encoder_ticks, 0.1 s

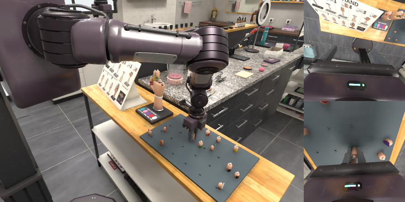R joints 85 41 -124 76 -53 4 42, 511 -301 870, -1 0 -100, 100 -8 -1, 17. L joints 154 40 -136 108 -79 43 143, 443 244 1278, 0 0 -100, 0 -100 0, 110. Torso joints 858. Base. Camera -78 -618 1437, 61 61 -51, 71 -71 1
3013,2515,636,2917,1448,2099,2531,17,3803,2502,500,3282,1146,2538,3675,110,858,0,0,2048

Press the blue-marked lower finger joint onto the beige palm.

3027,2525,640,2932,1436,2098,2533,0,3804,2502,500,3283,1146,2537,3675,110,859,0,0,2048
